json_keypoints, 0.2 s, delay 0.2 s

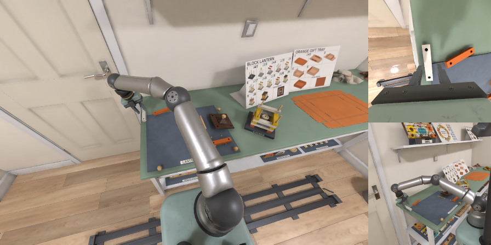R 625 272 50, 1 -30 -95, 2 -95 30, 37. Base. Camera 8 133 589, 64 -15 -75, -22 -98 0
{"arm": {"points": [624.1, 307.7, 164.8, 624.9, 298.8, 41.8, 626.0, 244.5, 58.9]}, "base": [0.0, 0.0, 0.000]}

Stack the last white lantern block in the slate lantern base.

{"arm": {"points": [623.5, 303.1, 136.7, 624.3, 294.1, 13.7, 625.5, 239.9, 30.8]}, "base": [0.0, 0.1, 0.000]}
